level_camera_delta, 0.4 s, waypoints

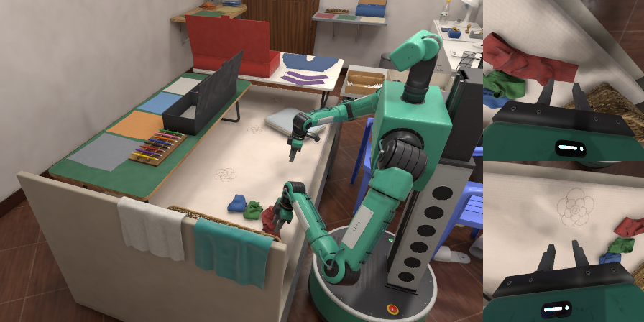R 255 978 1439, -17 99 0, -10 -1 -99, 35. L 151 1089 1068, -31 95 -3, 11 0 -99, 38. Base. Camera 1150, 0 57 82, 100 0 0

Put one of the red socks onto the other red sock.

R500500500 L501543496501500500500 B500500500
